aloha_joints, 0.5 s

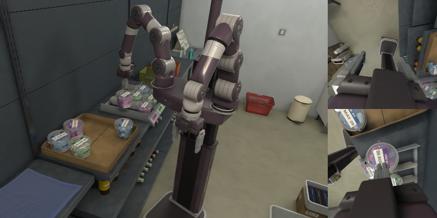R joints 91 15 30 116 2 20 -107, 59 -489 247, 1 1 -100, 25 -97 -1, 3. L joints 2 22 -3 123 0 38 -2, 398 197 342, 0 0 -100, 0 -100 0, 94. Torso joints 971. Base. Camera 1075 550 905, -72 -50 -49, -61 79 9
[0.030, 0.390, -0.050, 2.148, 0.003, 0.655, -0.033, 1.00, 1.586, 0.265, 0.524, 2.016, 0.037, 0.346, -1.870, 0.03, 0.971, 0.000, 0.000, 0.000]

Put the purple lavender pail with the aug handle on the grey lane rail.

[0.031, 0.392, -0.050, 2.147, 0.001, 0.654, -0.032, 1.00, 1.831, 0.539, 0.500, 1.735, 0.014, 0.366, -2.182, 0.00, 0.971, 0.000, 0.000, 0.000]
